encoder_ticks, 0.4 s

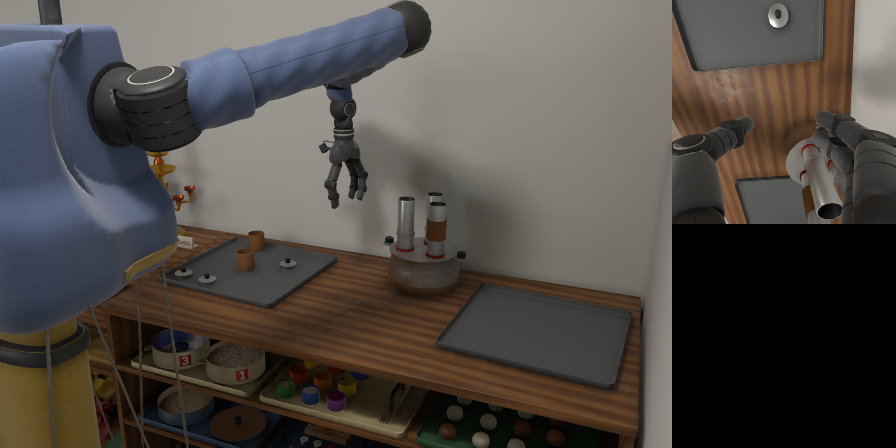R joints 108 34 -120 94 -71 12 158, 830 -240 273, 0 -3 -100, 99 -17 1, 80, tips 0 -52 177, 15 50 178, -15 50 178. Torso joints 817. Base. Camera -837 -1066 823, 84 43 -32, 46 -89 -1
3272,2430,685,3115,1244,2183,3849,80,0,-52,177,15,50,178,-15,50,178,817,0,0,2048

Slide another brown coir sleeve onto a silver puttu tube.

3211,2350,722,3126,1263,2143,3838,80,0,-53,177,15,51,178,-15,51,178,816,0,0,2048
